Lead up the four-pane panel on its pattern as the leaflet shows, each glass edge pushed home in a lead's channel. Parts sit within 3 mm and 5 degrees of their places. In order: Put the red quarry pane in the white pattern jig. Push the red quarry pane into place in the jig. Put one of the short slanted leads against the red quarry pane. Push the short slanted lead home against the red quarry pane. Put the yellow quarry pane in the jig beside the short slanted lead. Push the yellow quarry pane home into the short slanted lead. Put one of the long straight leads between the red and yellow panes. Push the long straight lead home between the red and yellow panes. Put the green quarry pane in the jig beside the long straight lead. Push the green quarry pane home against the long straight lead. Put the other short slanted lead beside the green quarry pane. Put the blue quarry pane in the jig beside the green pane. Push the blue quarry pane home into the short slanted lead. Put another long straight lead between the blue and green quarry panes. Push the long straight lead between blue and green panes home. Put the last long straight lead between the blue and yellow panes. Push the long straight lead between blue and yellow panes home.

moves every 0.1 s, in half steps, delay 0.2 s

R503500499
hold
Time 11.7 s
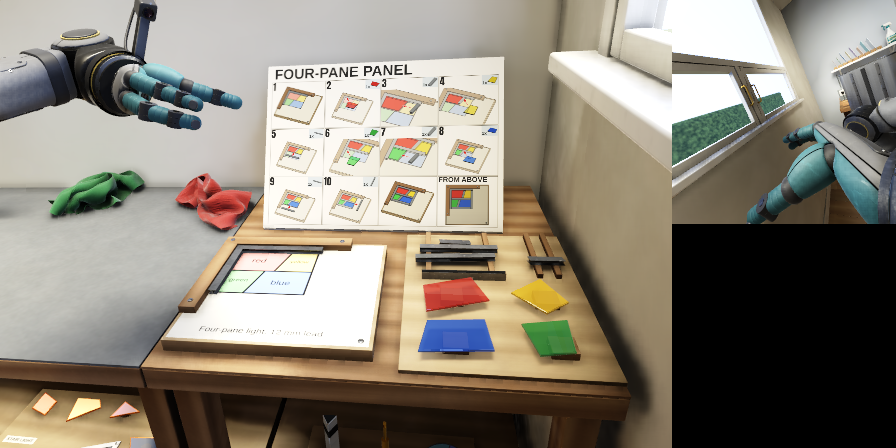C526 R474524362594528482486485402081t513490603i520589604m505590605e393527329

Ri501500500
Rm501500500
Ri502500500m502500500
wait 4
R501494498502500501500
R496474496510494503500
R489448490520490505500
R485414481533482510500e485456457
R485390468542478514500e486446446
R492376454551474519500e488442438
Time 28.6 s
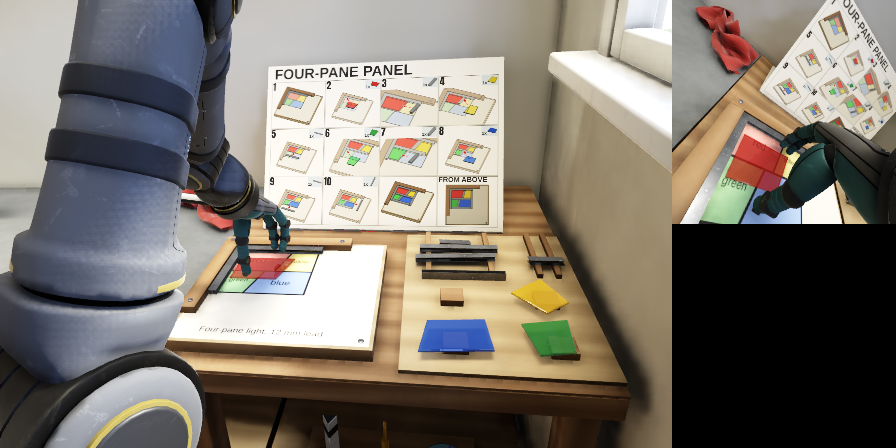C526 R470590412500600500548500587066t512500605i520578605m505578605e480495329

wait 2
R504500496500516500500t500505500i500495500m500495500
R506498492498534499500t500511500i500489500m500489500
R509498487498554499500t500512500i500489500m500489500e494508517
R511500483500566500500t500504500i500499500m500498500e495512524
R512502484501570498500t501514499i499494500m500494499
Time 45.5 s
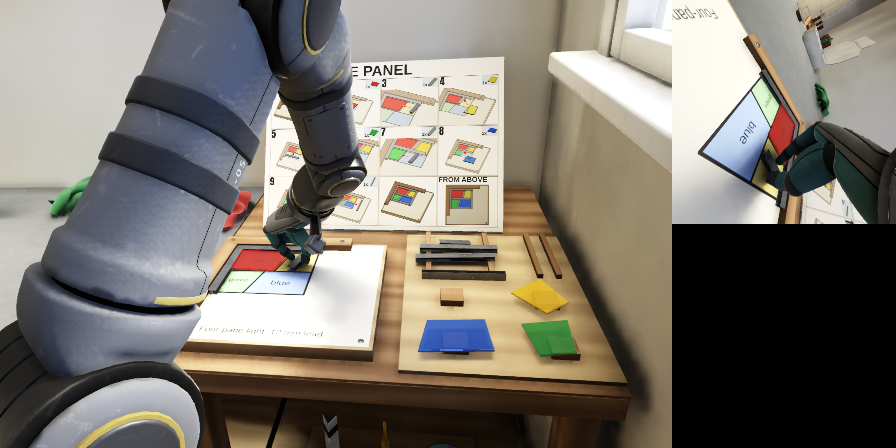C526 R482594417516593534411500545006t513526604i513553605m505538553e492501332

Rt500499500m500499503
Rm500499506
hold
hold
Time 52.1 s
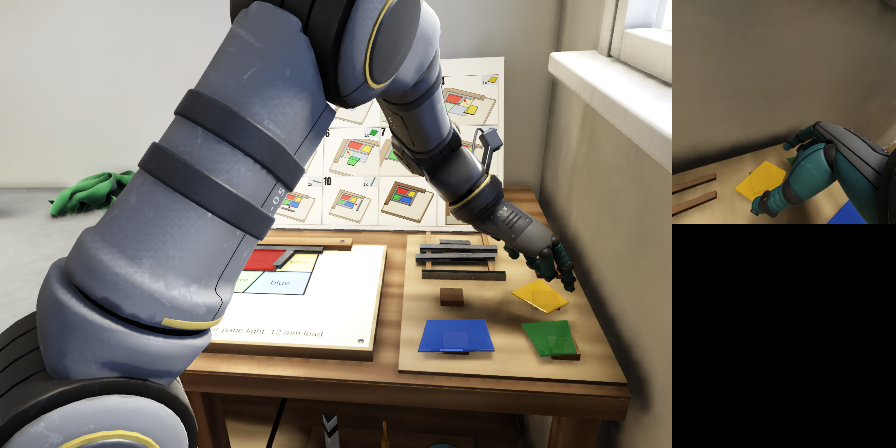C526 R560585385539586534554509416047t513499605i513580606m506536562e502504327

Rt500493498i506507499m501551534
Rt500495499i502503499m501539519
Ri502501500m501524503
Rm500511500
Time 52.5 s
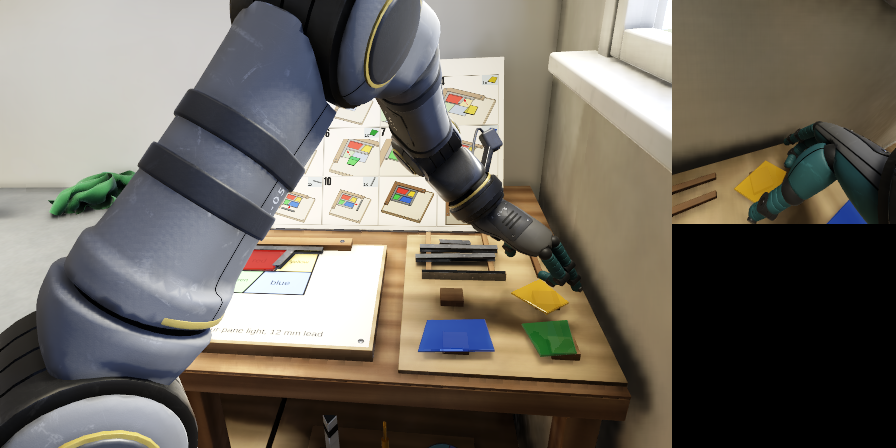C526 R560585385539586534554509417070t513492604i518588604m505562602e502504327

hold
hold
R503502504493500510500t500504501i500496501m500496499
R508504506483500521500i500495501
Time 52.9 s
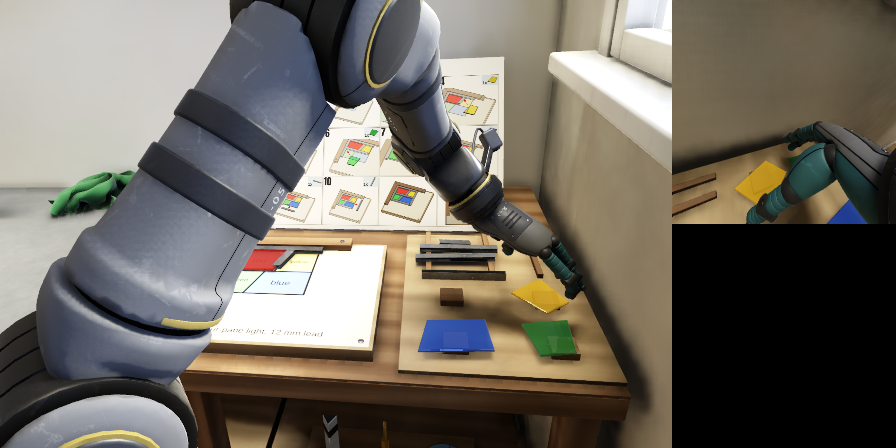C526 R560585385539586534554509417081t513489603i520590604m505588606e502504327

R513510511470500534500t500506501i500494501m500496500
R516516512463500544500t500506500i501494500m500495500
R517520515459500547500t500509502i500497501m500495501
R516524512462500546500t499502500i500499500m500498500
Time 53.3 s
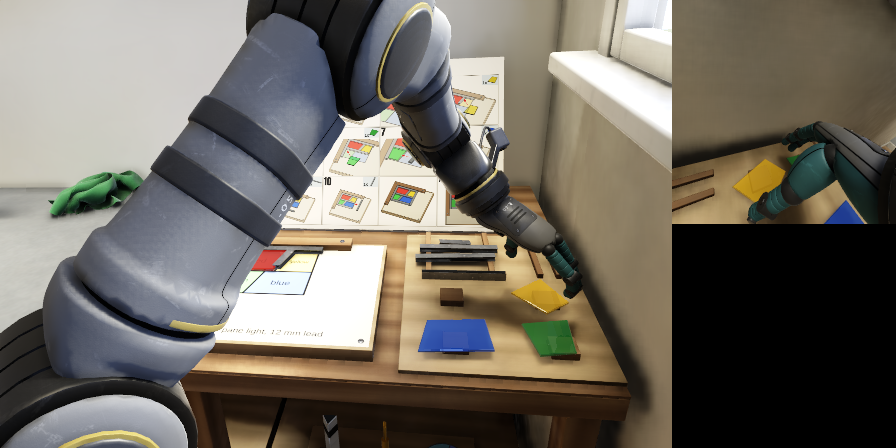C526 R561586386531591527553507416078t513494604i519584605m505584605e505508329

R511534510469500536500t500508501i500496500m500496500
R506542505478502527500t500517500i500490501m500492500
R503542504t500499500i500501500m500499500
R502536501495500506500t500493499i500503499m500503500
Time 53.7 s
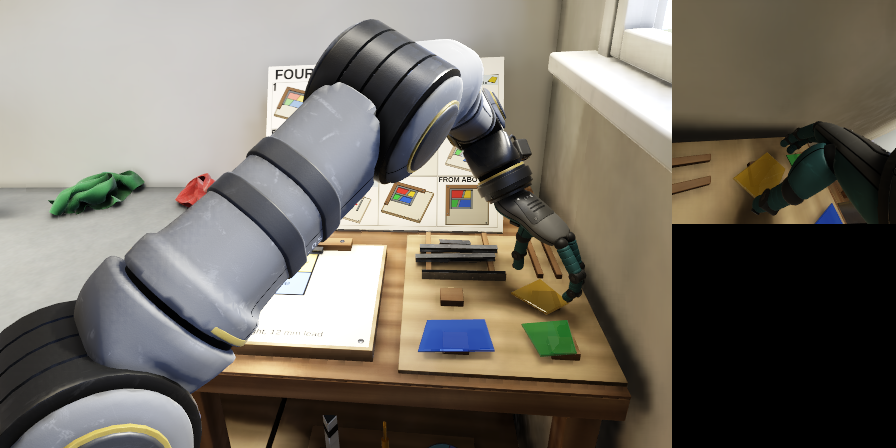C526 R563590387506600506552502415067t513500605i520580606m505580605e510522338

R502522501
Rm500502500
Ri500501500
hold
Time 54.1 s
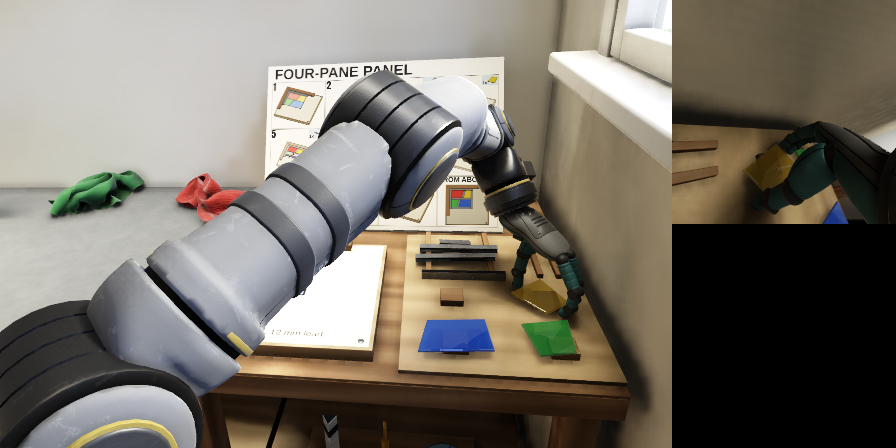C526 R563596387500600500552500414066t513500605i520579605m505580605e511529341

hold
Rt500504500i500495500m500495500
hold
Rt500504500i500495500m500495500
Rt500504500i500495500m500495500
Rt500504500i500495500m500495500
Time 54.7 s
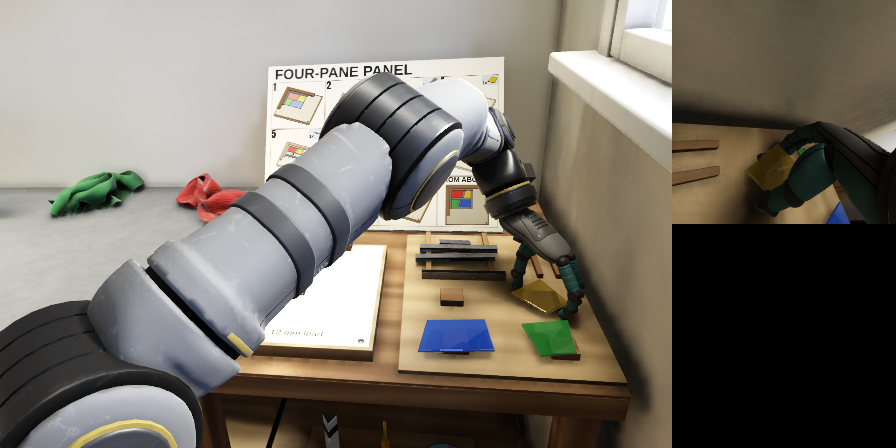C526 R563597387500600500552500415063t513501605i520577605m505577605e511530342

Rt500504500i500495500m500495500
Rt500501500i500495500m500495500
Rt500502500i500499500m500499500
Rt500506500i500499500m500499499
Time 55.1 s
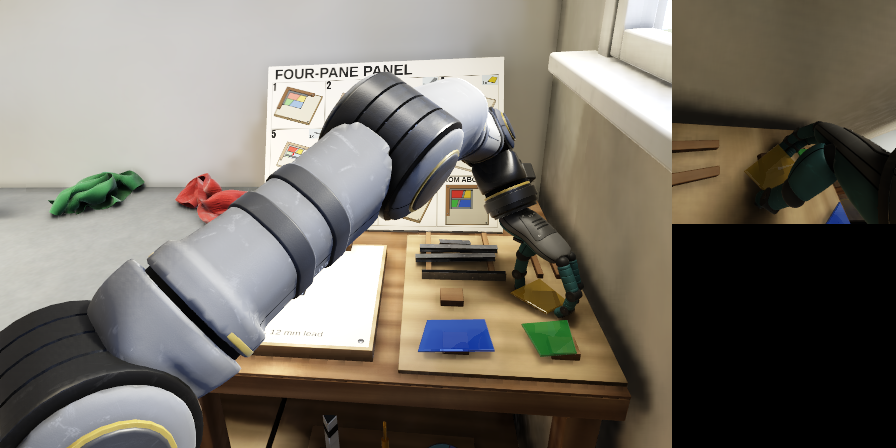C526 R563597387500600500552500415055t513504605i520572605m505572605e511530342

hold
Rt500507500i500498500m500498500
Ri500497500m500497500
hold
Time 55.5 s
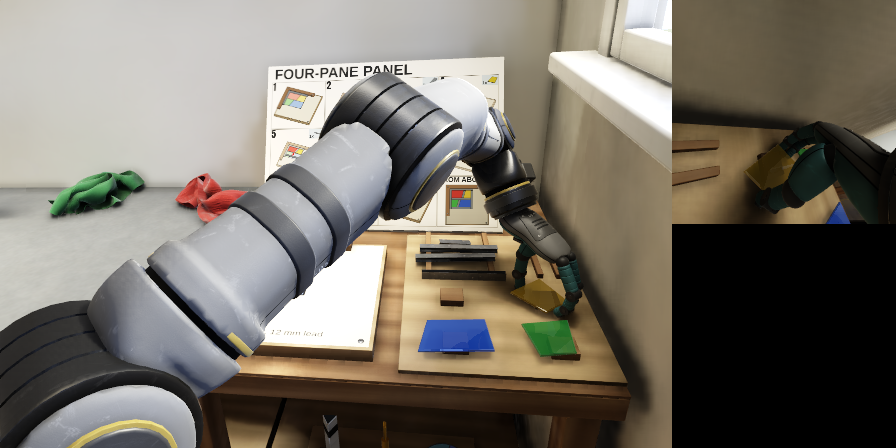C526 R563597387500600500552500415054t513505605i520571605m505571605e511530342

hold
R500494500
R497486501
R492470503504500497500
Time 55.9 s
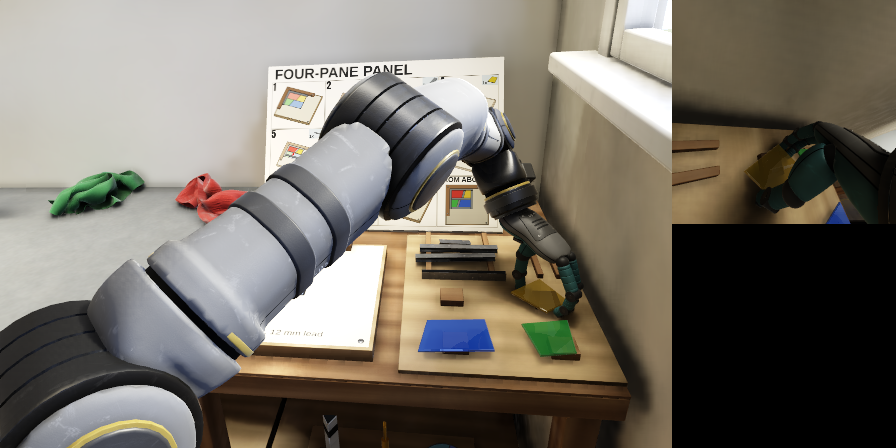C526 R563597387500600500552500415053t513505605i520571605m505571605e511530342

R482454505509500491500
R457442510522500478500
R429440516535500466500
R399444524544500461500e446384442
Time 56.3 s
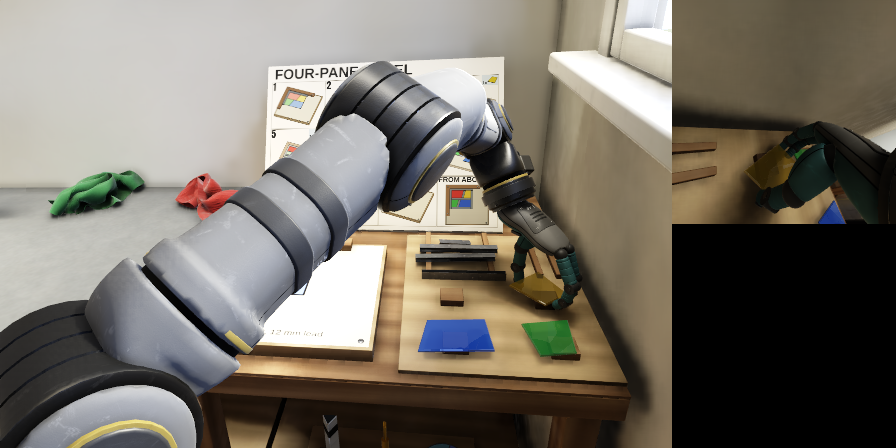C526 R562593388502600502552501414053t513505605i520571605m505571605e511526340

R378452531544500466500e437400451
R365464534533492478500e438426467
R362474539519480489500
R372482537504460493500
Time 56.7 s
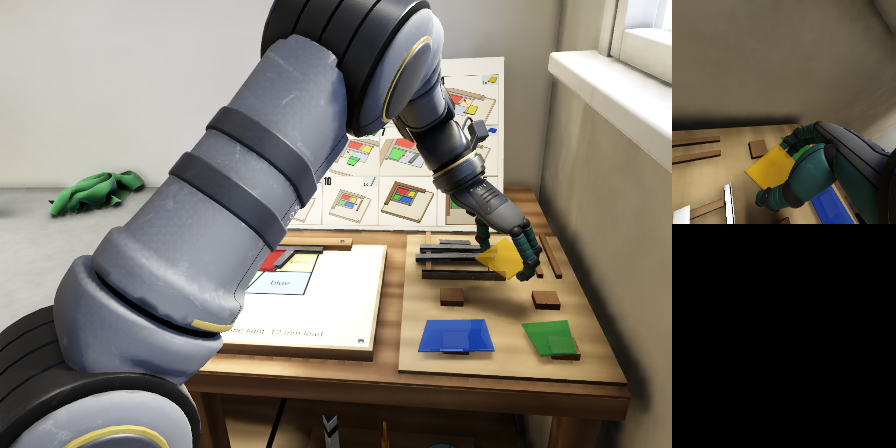C526 R549583392521595524553509416053t513505605i520571605m505571605e503508332

R387488535494442490500
R404494531487430485500
R418498526486426482500
R429500523487426480500
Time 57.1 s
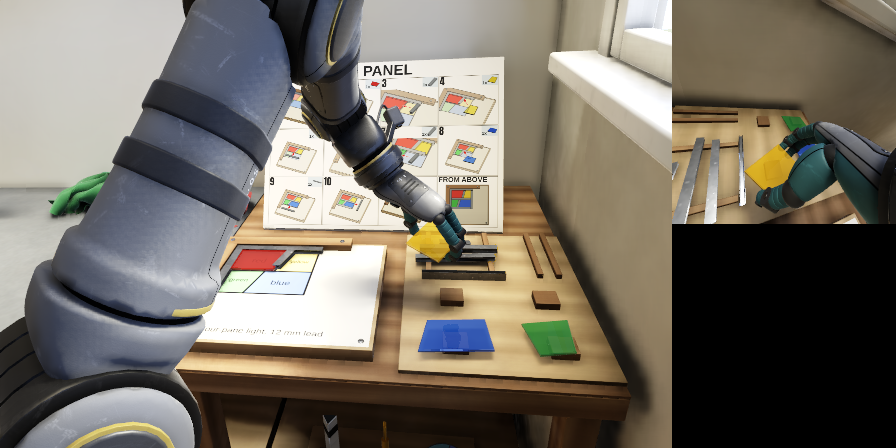C526 R528580398522591534568511428053t513505605i520571605m505571605e494501329

R434500521487426480500
R439500519488424479500
R444502519488424479500
R446504518488424479500
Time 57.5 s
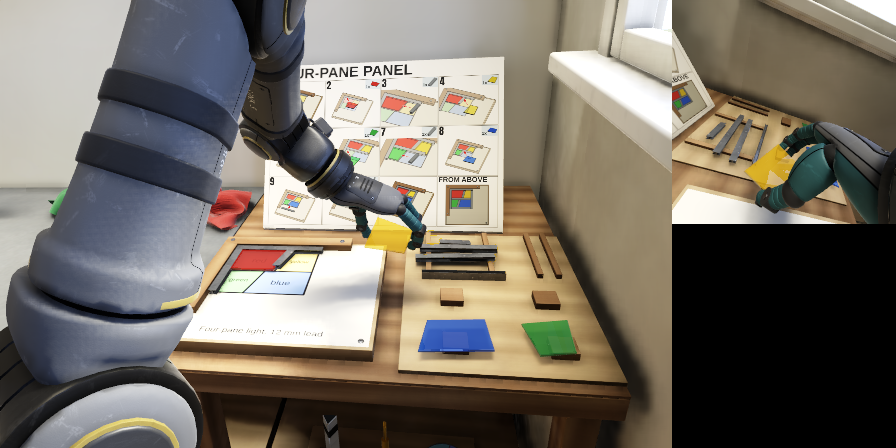C526 R514580402517592536592498462053t513505605i520571605m505571605e488496327

R447504516486426480500
R450506515483426480500e485488481
R452506516482426482500
R456506516479426483500
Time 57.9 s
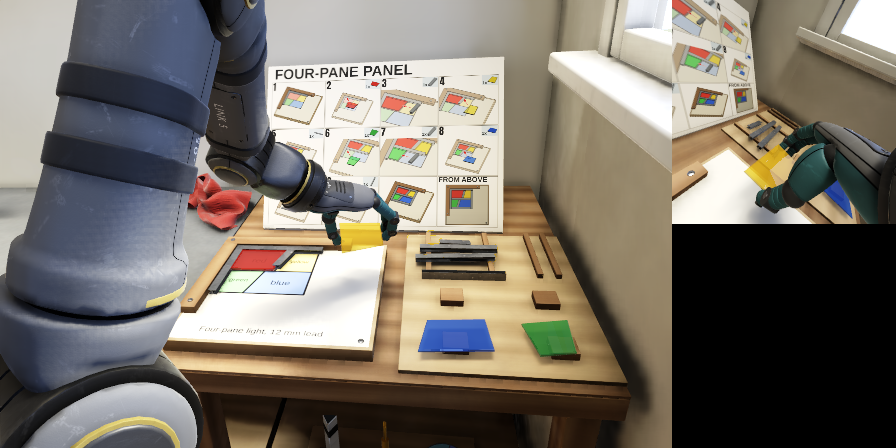C526 R505580405513592536599484505053t513505605i520571605m505571605e483493324

R456506516478426485500
R458508517477426488500
R460510518476426490500
R461512516475426492500
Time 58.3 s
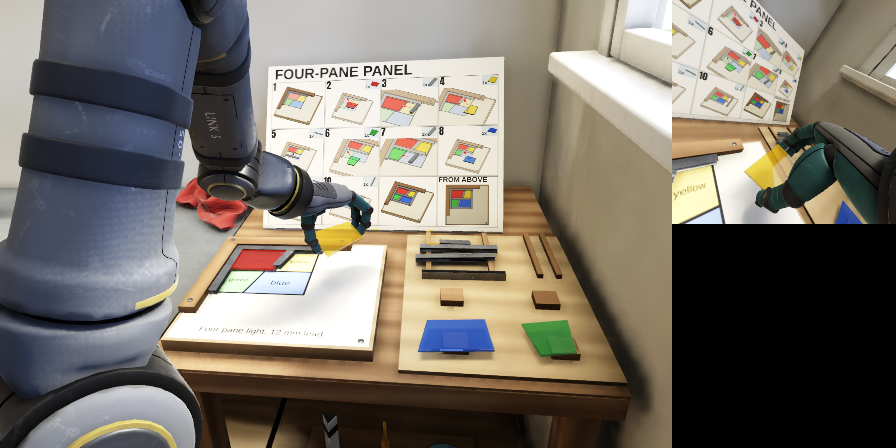C526 R497581407509595530586477547053t513505605i520571605m505571605e481491321

R461512516474426494500
R463514515473430496500
R465516516474434498500e529512510
R470518516476440499500
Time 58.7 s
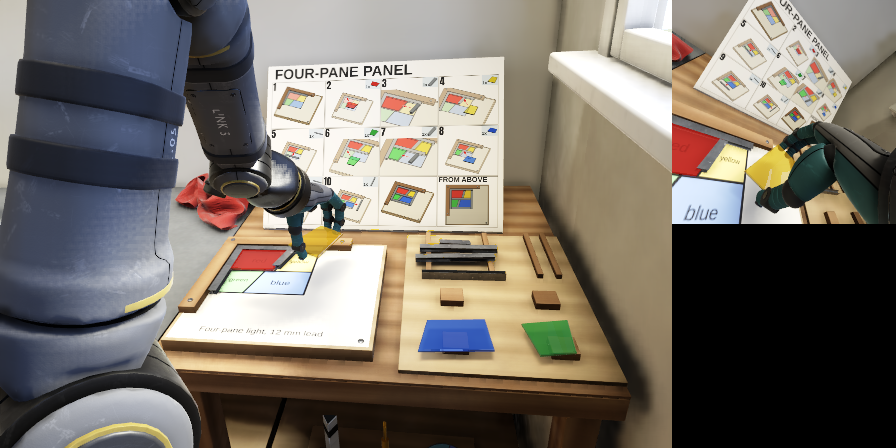C526 R490583409504598518557483580053t513505605i520571605m505571605e480491319

R473520514479448501500
R479524510486462502500t501506500
R486528506490474502500
R491522505
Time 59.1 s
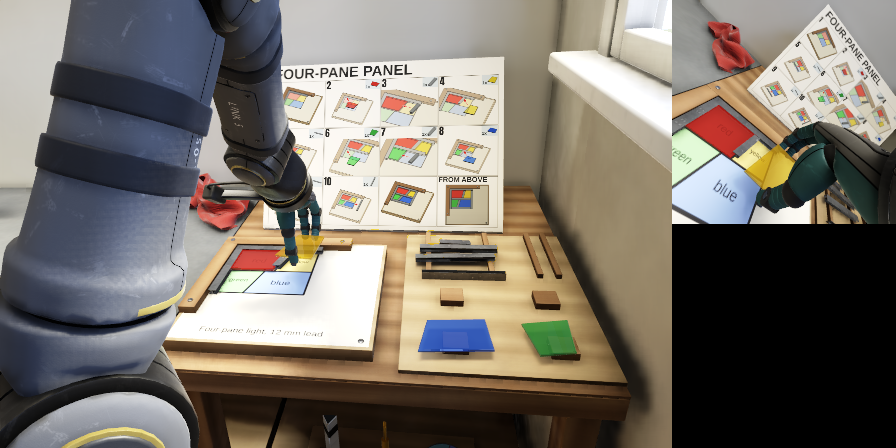C526 R484586411501600505526495596053t513505605i520571605m505571605e486493321

hold
hold
hold
hold
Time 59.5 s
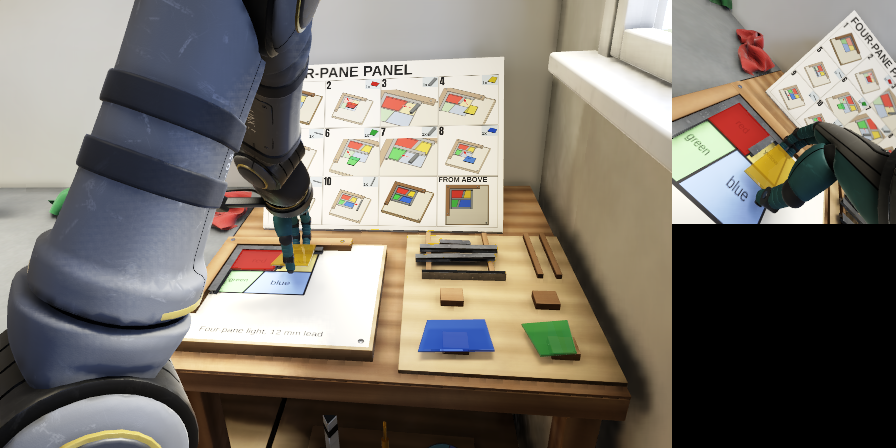C526 R482590412500600501515499599053t513505605i520571605m505571605e491496324

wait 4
R503498499
hold
hold
hold
R503510504498498499500
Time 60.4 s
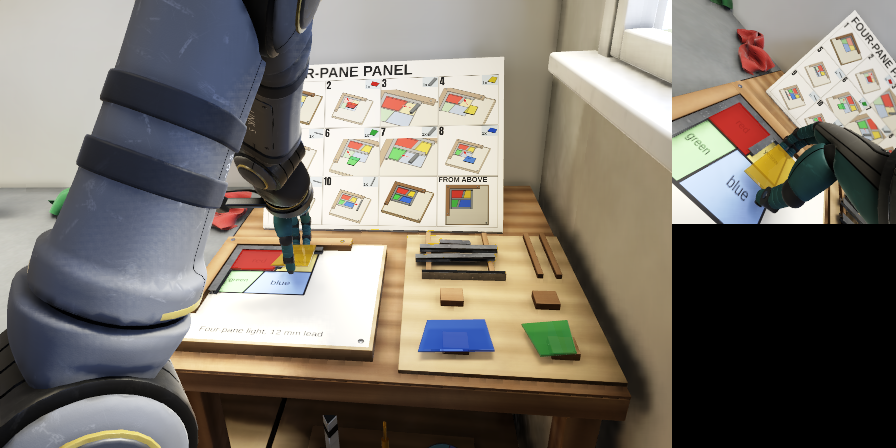C526 R482590412500600501515499599053t513505605i520571605m505571605e491496323

R502518505
R502524505
R501522503499498502500
hold
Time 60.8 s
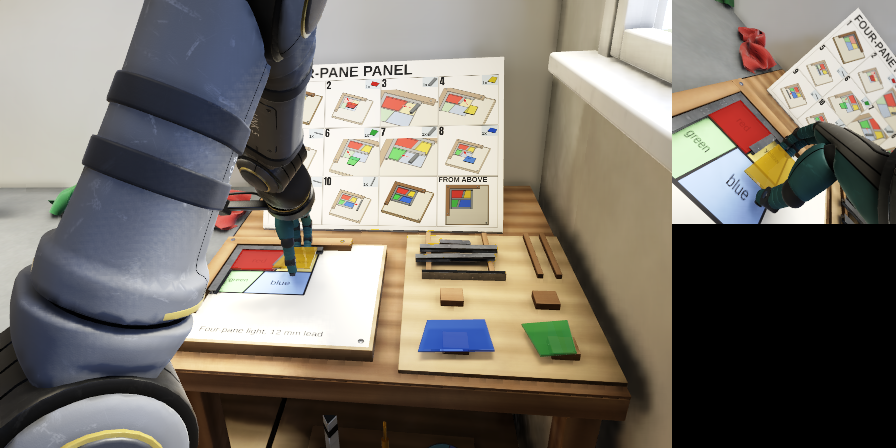C526 R483592412500600500514500599053t513505605i520571605m505571605e492497324

R500506500
hold
hold
hold
Rt500503500i500498500m500498500
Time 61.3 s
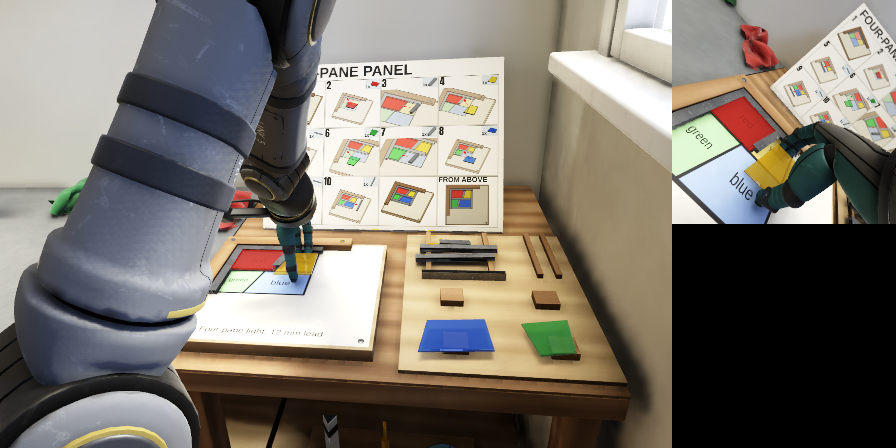C526 R483594412500600500513500599053t513505605i520571605m505571605e492498326

Rt501500500i500499500m500499500
Rt500499500i500501500m500501500
Rt500498500i500502500m500502500
Rt500498500i500503500m500503500
Rt500497500i500503500m500503500
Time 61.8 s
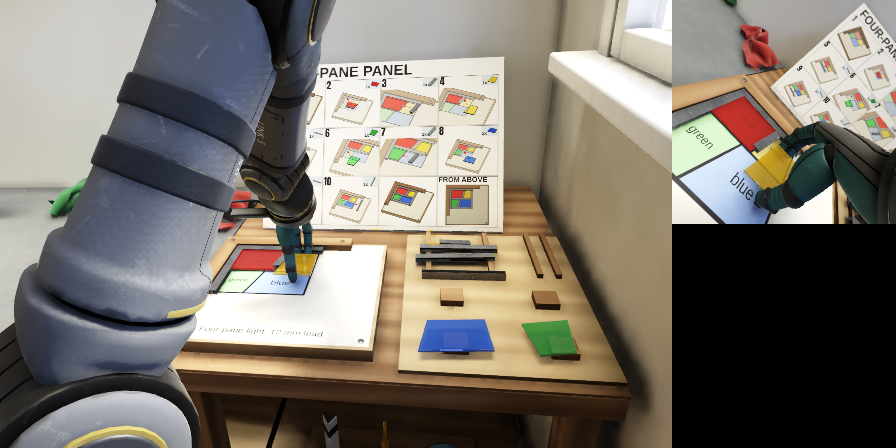C526 R483594412500600500513500599055t514504604i520571605m505571605e492498326

Rt499497500i500506500m500506500
hold
Ri500503500
hold
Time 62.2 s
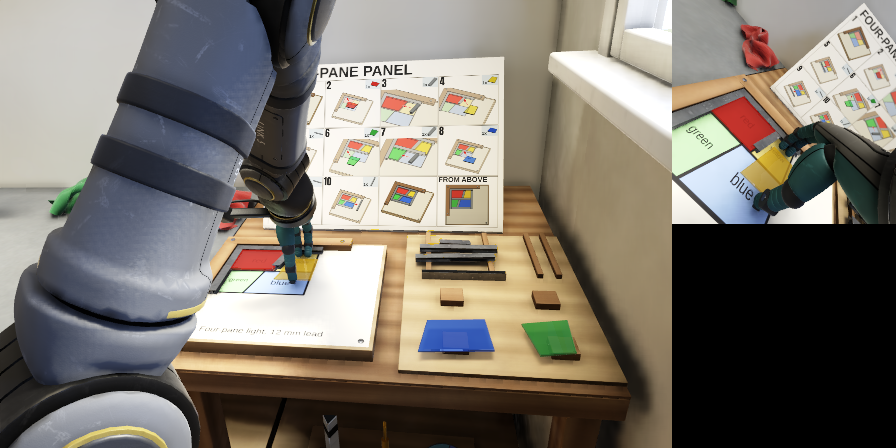C526 R483594412500600500513500599061t514501605i520575605m505575605e492498326

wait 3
R502498501
R502492501500504500500
R503480499500510500500
R504476496500520500500
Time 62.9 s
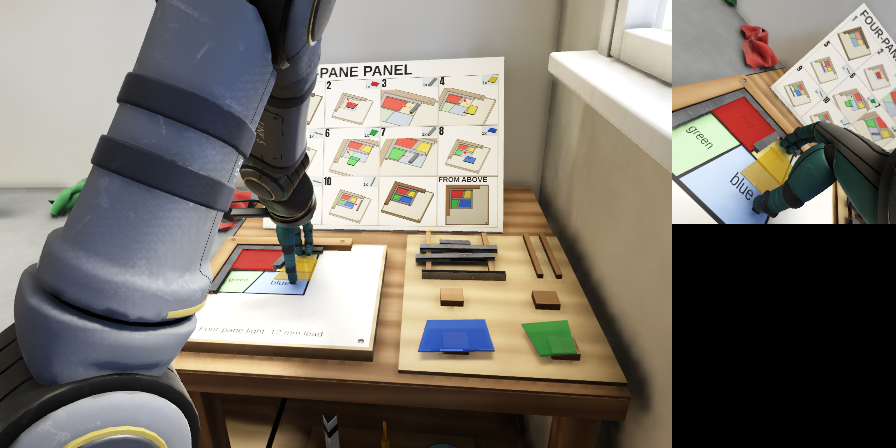C526 R483594412500600500513500599066t513500605i520578605m505579605e492498326

R507478490501534498500
R508488488500542500500
R507492490500542500500
R506496492500534500500
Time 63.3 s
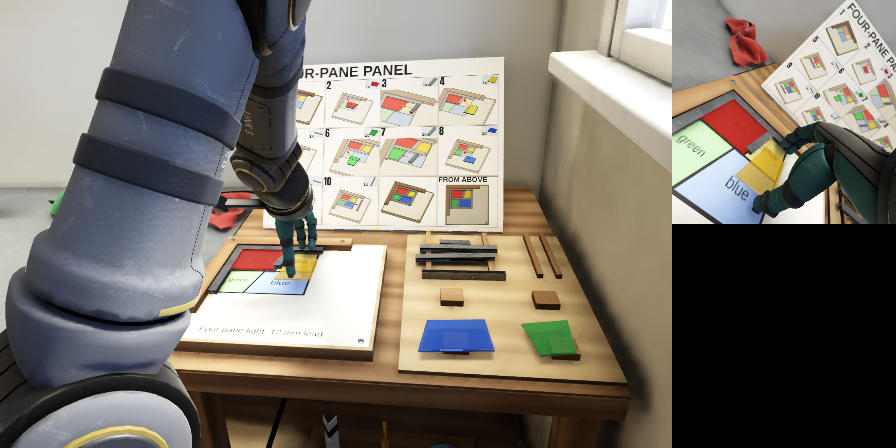C526 R483591411500600500526500597066t513500605i520578605m505579605e490496325

hold
hold
hold
hold
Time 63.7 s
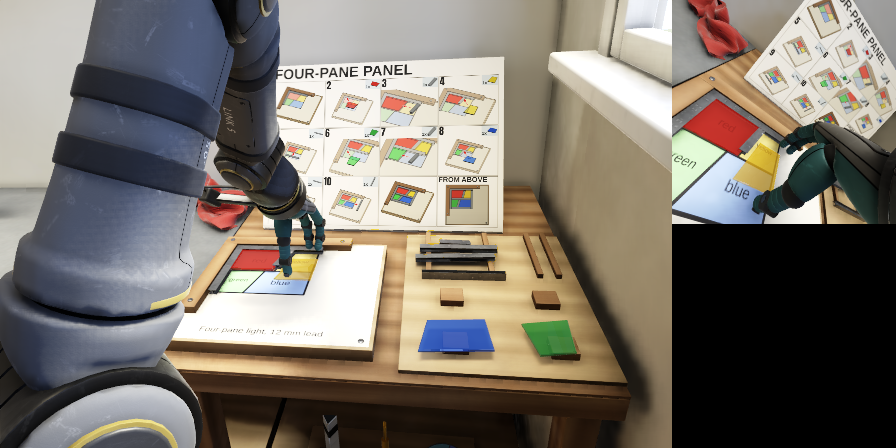C526 R484590410500600500542500591066t513500605i520578605m505579605e486495325

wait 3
R502500496500514500500t500506500i500494500m500494500
R506498492500528500500t500511500i500489500m500489500
R509498487500544500500t500512500i500488500m500488500
R510500485500554500500t500511500i500488500m500488500
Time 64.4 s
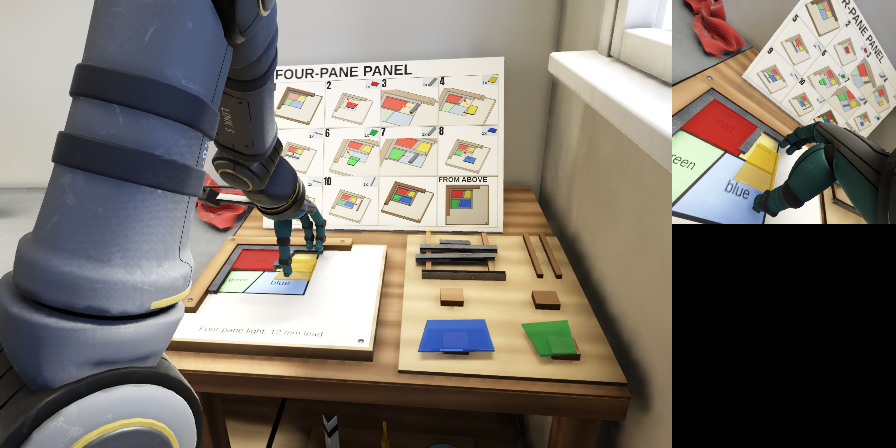C526 R484590410500600500546500589061t513503605i520575605m505576605e485494325

R510502485498558499500t500502500i500499500m500498500
R510504485498556499500t500512498i499494499m500494498
R509508487498548499500t500502500i500497500m500496500
R507512490500540500500t500503500i500496500m500496500
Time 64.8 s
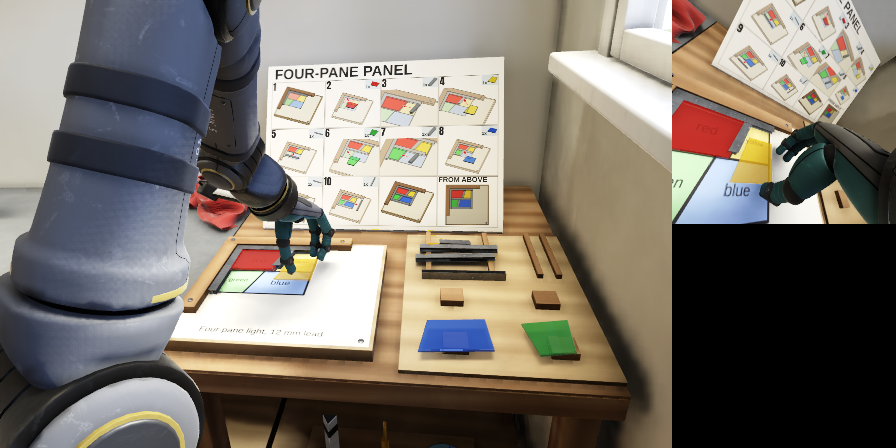C526 R486590407500600500570500572040t513513605i520565605m505565605e483494326

R504520491500528500500t500506499i500496500m500497500
R504522497500518500500t501520495i499490498m500491497
R500518504t500502500i500498500m500498500
R496510513t500494501i500503500m500502501
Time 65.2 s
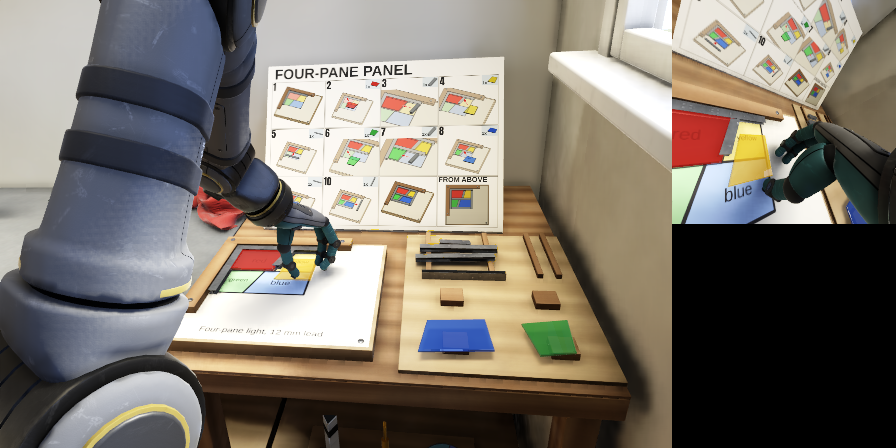C526 R487593406500600500584500555027t513520604i520560605m505560605e483496330

R494504521m500505502
R494500526
R497500525
R498500521
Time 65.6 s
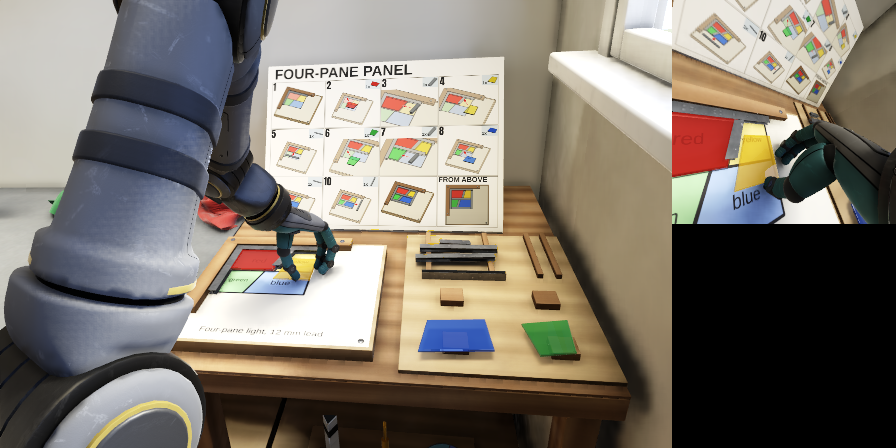C526 R486594408500600500585500553028t513519604i520560605m505560605e484498333

R502500519t500499501
R505500516
R508500515
R506500514
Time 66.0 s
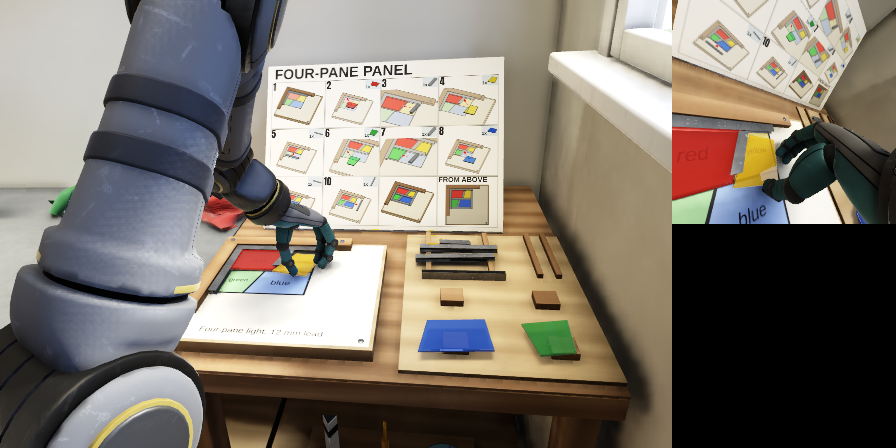C526 R486594411500600500585500553031t512517604i520561605m505560605e484500335

R501500512t501501500
R496502507
R493500505t501501500
R494500504t502501500
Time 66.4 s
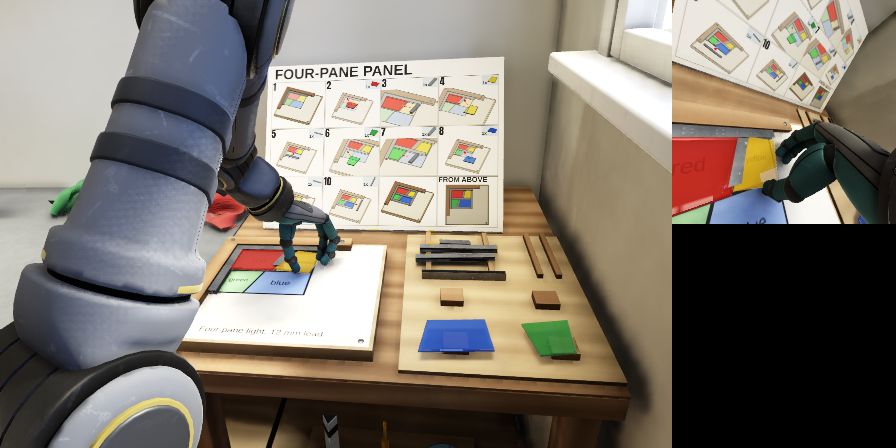C526 R486594413500600500585500553031t512517605i520561605m505560605e485501337

R494500504
Rt503501500i500499501
hold
hold
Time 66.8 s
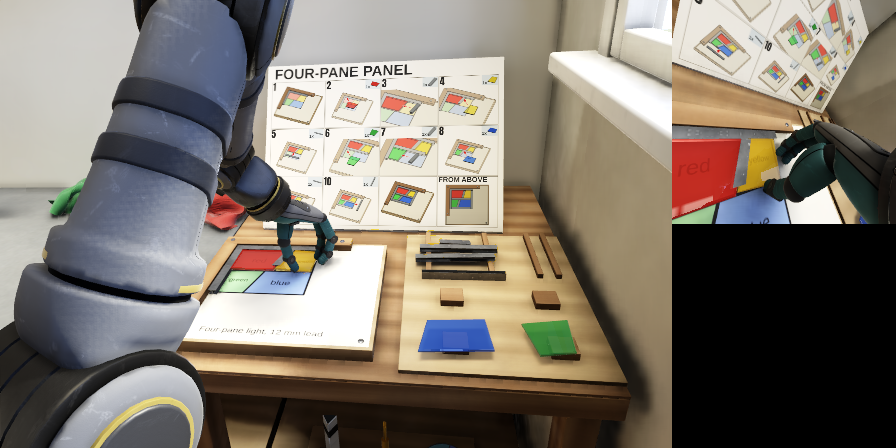C526 R485594414500600500585500553030t511518605i520562605m505560605e485501337

Rt503500500i501498500
hold
hold
Rt502499499i500498499
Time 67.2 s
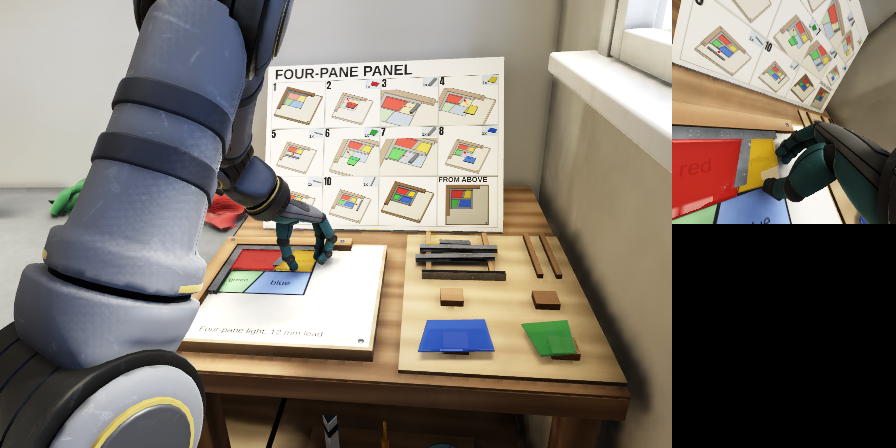C526 R485594414500600500585500553030t513518605i520562606m505560605e485501337

R501500498t502496499i500500499m500503500
R504496496i500501499
R504488496t501496500
R504476496t500499501i499501500
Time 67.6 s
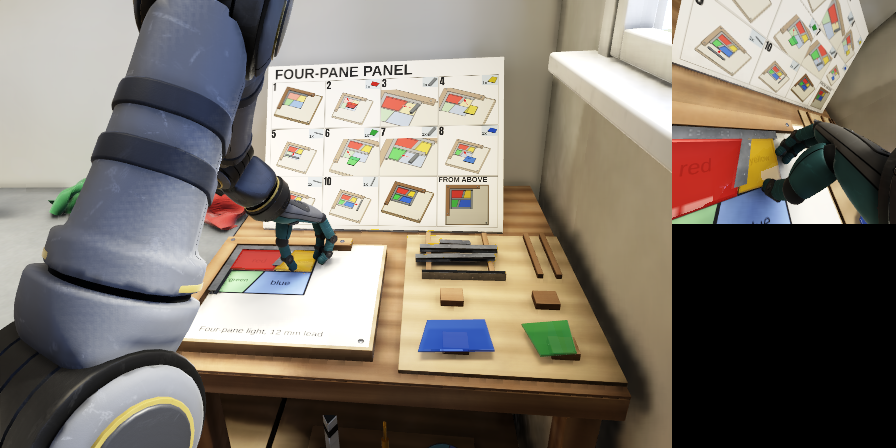C526 R485594414500600500585500553033t514517604i521562605m505562605e485501337

R504474497t498500501
hold
hold
hold
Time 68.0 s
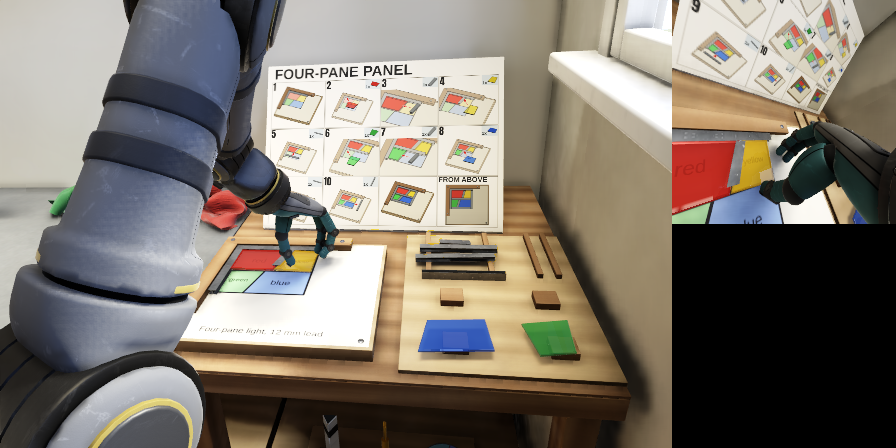C526 R486591413500600500585500553036t514514605i520563605m505563605e484500335

hold
R495498511t500506500i500495500m500494500
R490500520t500512500i500489500m500489500
R488500525t500505499i500499500m500498499
R488502525t501515496i500494498m500493497
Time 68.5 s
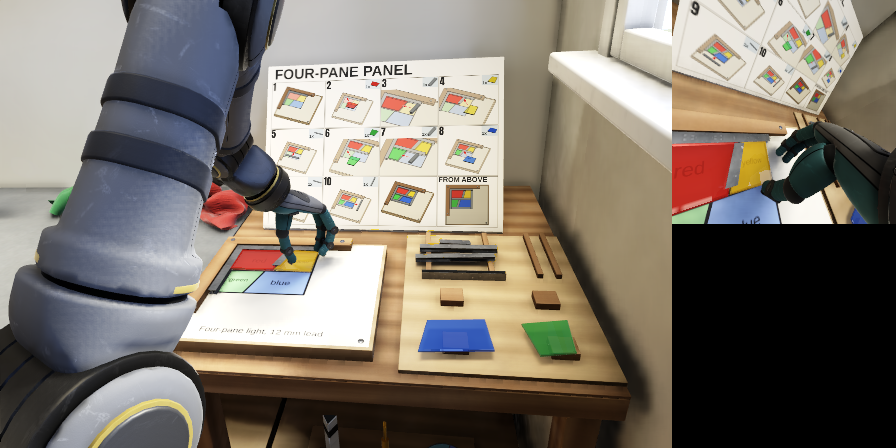C526 R485590414500600500585500553031t513517605i520561605m505561605e484500335

R488500523t500503500i500497500m500496500
R489502522i500497501m500497501
R493502519t499498501i500498501m500498501
R492504516t500503499i500498499m500498499
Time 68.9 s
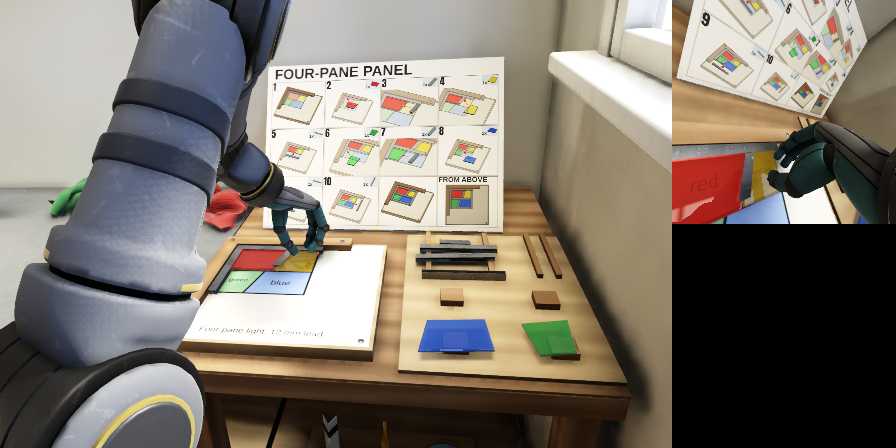C526 R483590418500600500585500553013t513528603i520554605m505553604e484502338

R494506513t502516495i499492498m500492497
R496506509t500502500i500498500m500499500
R496508507t501508498i499495499m500496499
R497510505t499492503i501503501m500503502
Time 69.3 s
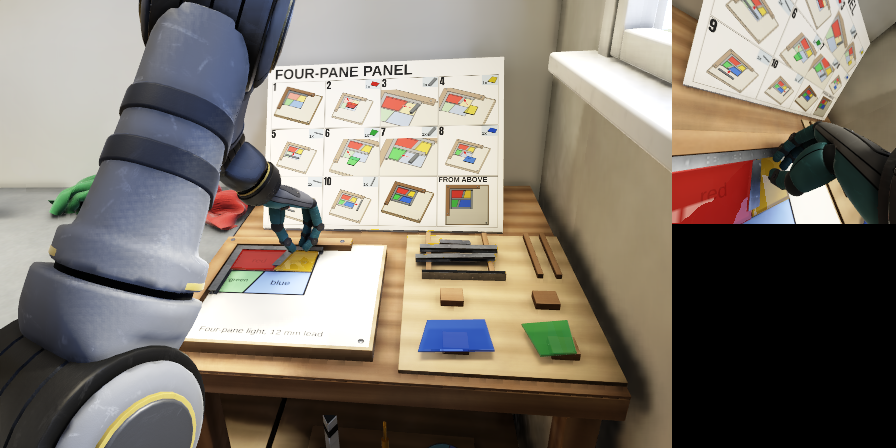C526 R482591420500600500585500553003t514534602i519550604m505549603e484504341

R499510502
R500510500i501503501
hold
R501506498m500501500
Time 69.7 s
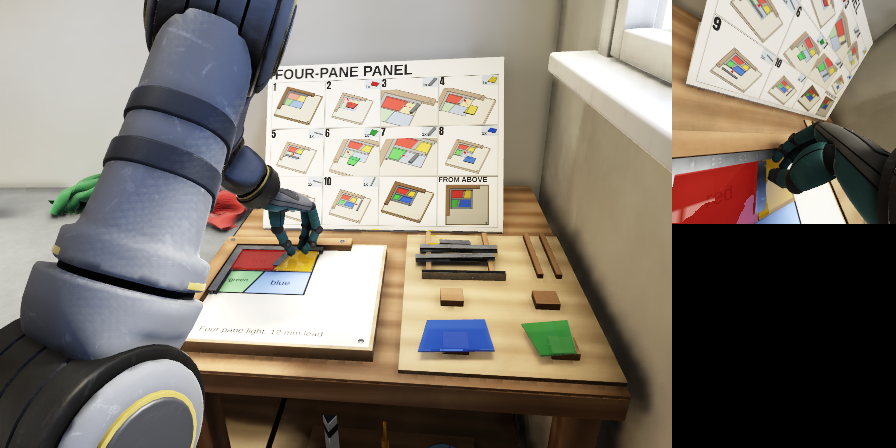C526 R481593421500600500585500553009t513529604i520551605m505551605e484505342

R504506488t500498500
R507506477
R510506467i500501501
R510502467i500501500
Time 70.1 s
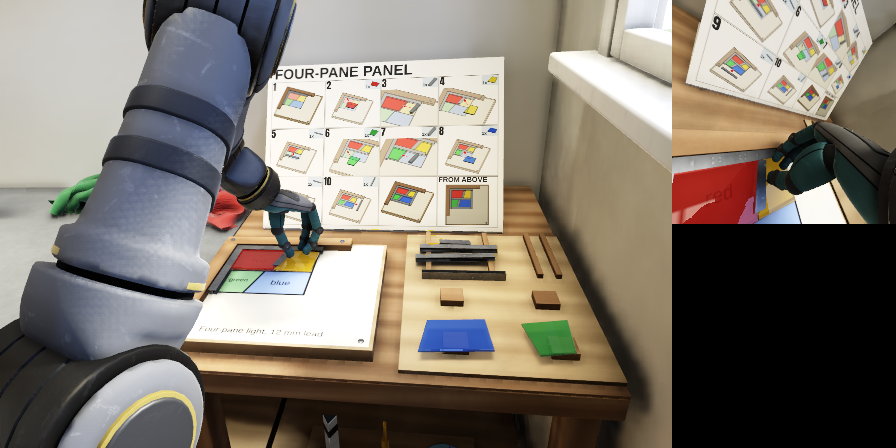C526 R481593420500600500585500553011t513527605i520551605m505552605e484505342

R508500475
R504498487
R502484496
R502472501
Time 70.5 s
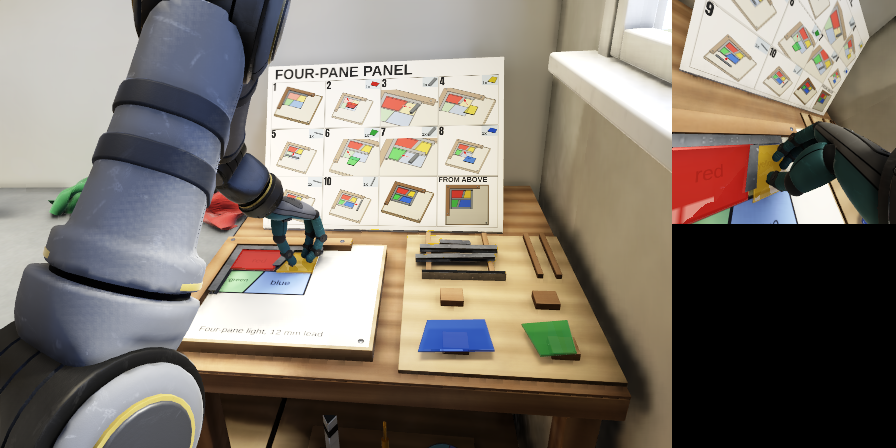C526 R483594415500600500585500553012t513527604i520552605m505552605e484502339

R502472501
hold
hold
hold
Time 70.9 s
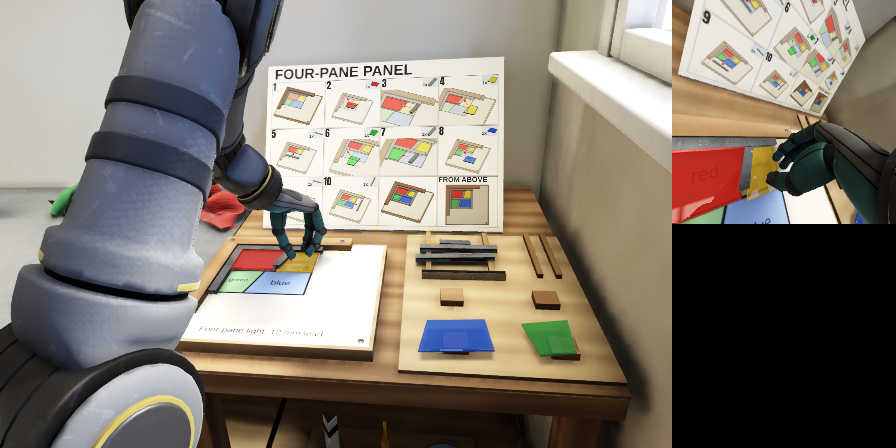C526 R483590415500600500585500553013t513527605i520552605m505552605e483501337

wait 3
R511500487t500494500i500505500m500506500
R521502475500498500500t500491500i500509500m500509500
R526510470500496500500
R524520474
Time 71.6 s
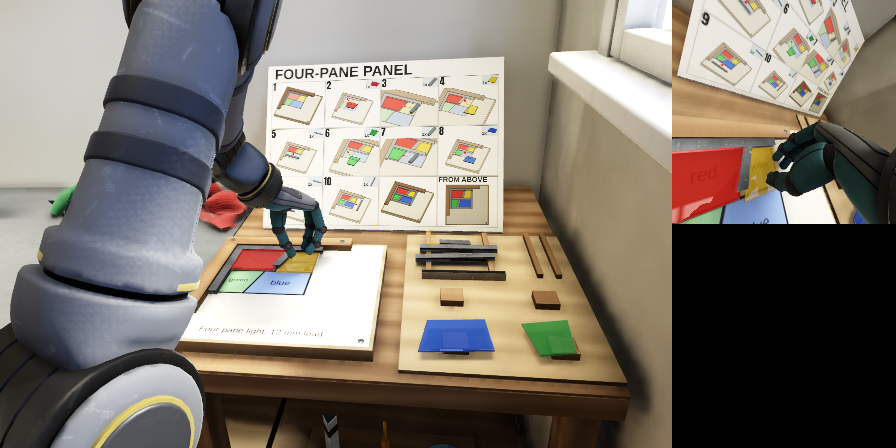C526 R483590415500600500585500553014t513526605i520553605m505553605e483500336

R514524485
R508524493
R499516502
R495508506
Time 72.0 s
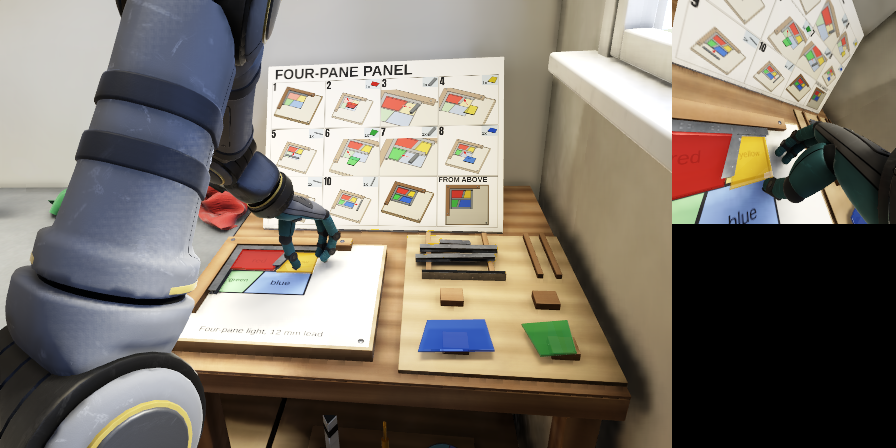C526 R487592411500600500584500554030t513518605i520561605m505560605e484499334

R490502506500502500500
R489500504500504500500
R496500504
R503500508
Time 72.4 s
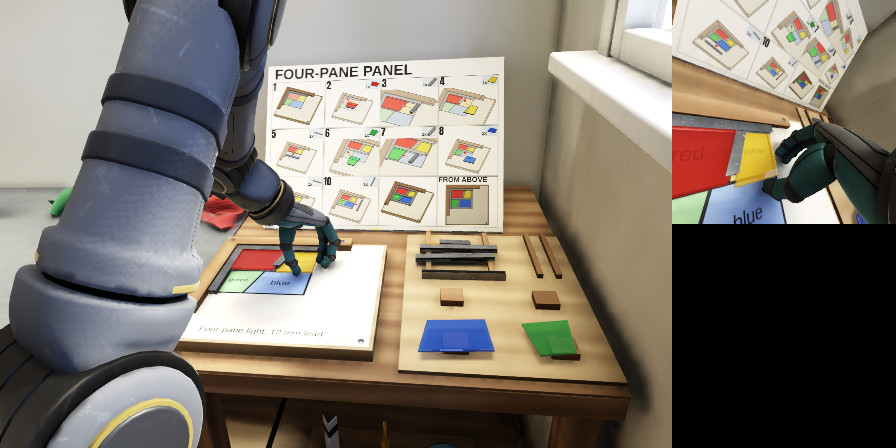C526 R486594411500600500584500554030t513518604i520561605m505561605e484500335

R507500512
R506500514
R501500512
R496500507
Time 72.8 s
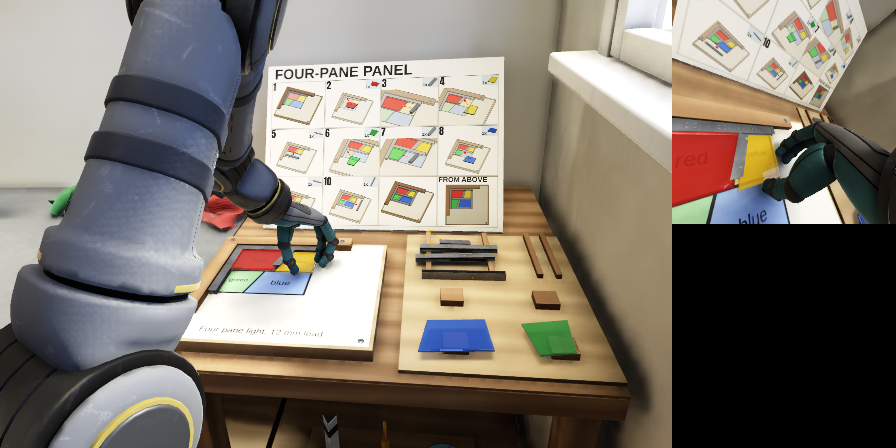C526 R486594412500600500585500553030t513518605i520561605m505561605e484501336

R494500504
R494500504
hold
hold
